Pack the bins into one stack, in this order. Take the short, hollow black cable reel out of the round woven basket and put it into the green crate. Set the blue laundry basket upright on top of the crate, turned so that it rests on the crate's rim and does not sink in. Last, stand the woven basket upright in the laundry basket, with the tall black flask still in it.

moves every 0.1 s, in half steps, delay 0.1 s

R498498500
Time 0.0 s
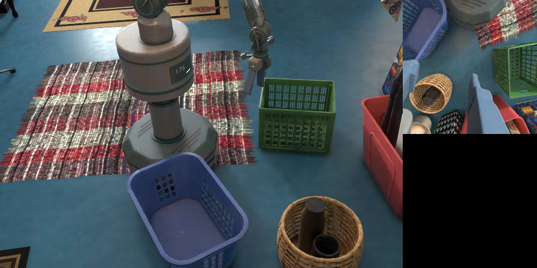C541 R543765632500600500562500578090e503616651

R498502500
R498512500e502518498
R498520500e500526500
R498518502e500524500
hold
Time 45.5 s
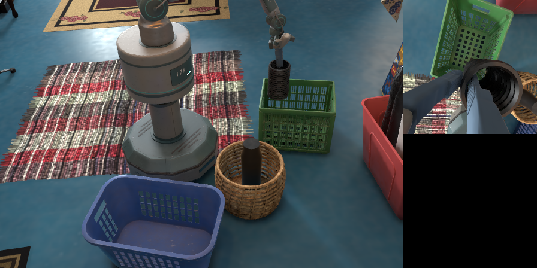C541 R580798723513599497480500402016e524652711

hold
R498514500
R498536498
R496566498498502498500
R498582498
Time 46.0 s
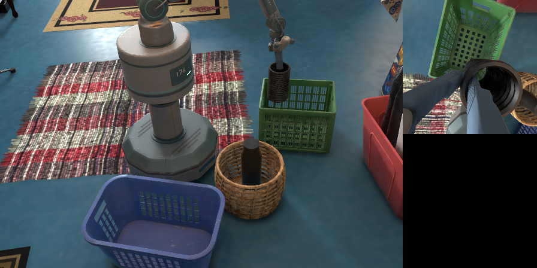C541 R580806723513599497480500402016e526659712

R496596500
R498598500498500498500
R496600500
R496600500498500498500
R498600498498500498500
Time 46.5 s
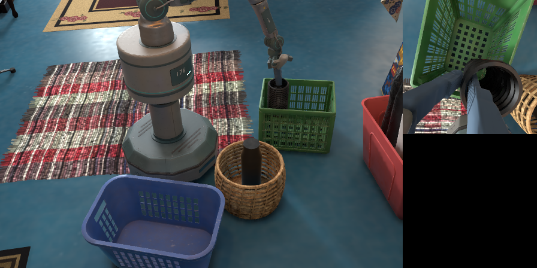C541 R580832722514599497479500402016e529683713

R498600498498500496500
R498600498
R498600500
R498598500498500498500
R498594500498500496500
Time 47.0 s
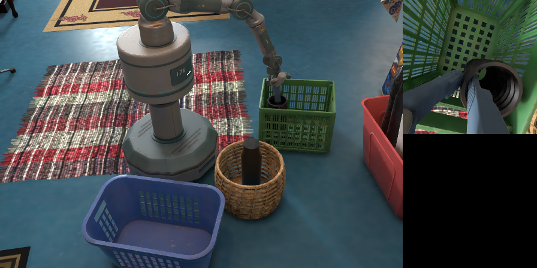C541 R579860722516599496479500402016e525713712

R500580500
R500564500
R500544500
R500532500500500498516
R500514500
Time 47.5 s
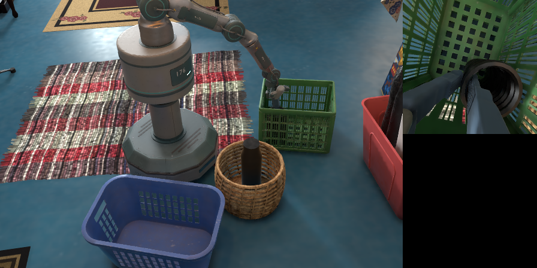C541 R579876722517598497479500402016e515735709

hold
hold
hold
hold
hold
hold
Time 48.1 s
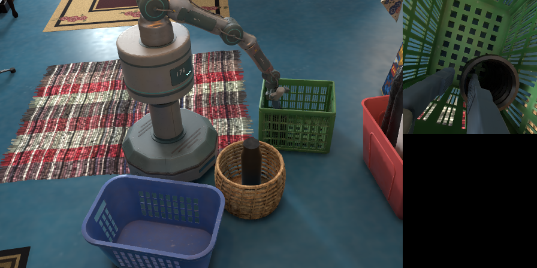C541 R579877722518598496479500402032e514736709

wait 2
R496476498
R497450496
R501414494
R497396494
R498382496
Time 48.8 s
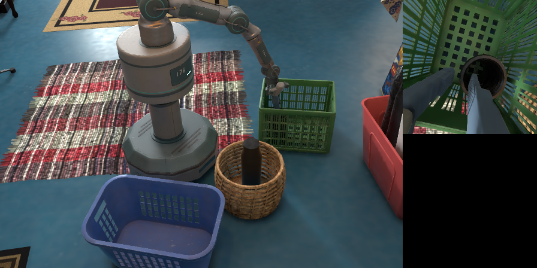C541 R579863721518598497479500402032e524716711

R498380500
R500380500
R498382498500502502500
R492400479500514504500
R487422456502528504500
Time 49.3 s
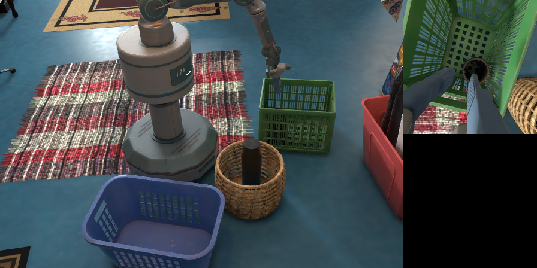C541 R579835720518598496476501403032e529684712

R480452433503540506500
R478474419505548507503
R475490410507554509500
R475492406507558509500
R471496404507560509500
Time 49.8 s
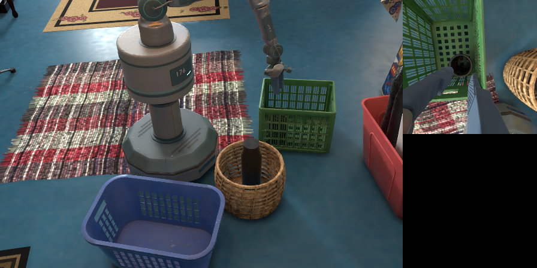C541 R573828699510599496438503422035e532676698

R472498402507562509500
R470502398507562509500
R468502395507564509500
R462502401507566509500
R457502408507568509503
